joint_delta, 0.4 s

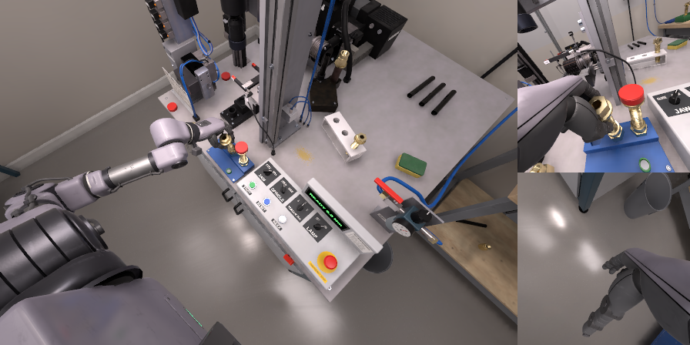R joints -29 11 63 0 -40 0, 7 -414 589, -67 -19 -71, 73 -5 -68, 96, tips 15 -12 123, 26 106 124, 5 106 125, -16 106 122, -40 102 103. L joints -26 49 123 32 -38 37, 424 363 974, 19 -30 -94, -98 -4 -19, 15, tips 14 -31 124, 22 -61 126, 5 -61 125, -12 -43 56, -28 -40 51. Torso joints 547. Base. Head 40 68. Camera 204 36 1635, 29 24 -93, 64 -77 0

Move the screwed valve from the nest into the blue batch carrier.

R500499499499501500500t500500500i500500500m500500500r500500500l500500500 L550488499545406469485t506464483i498521491m500518490r500501501l500500500 B500500500 E499500
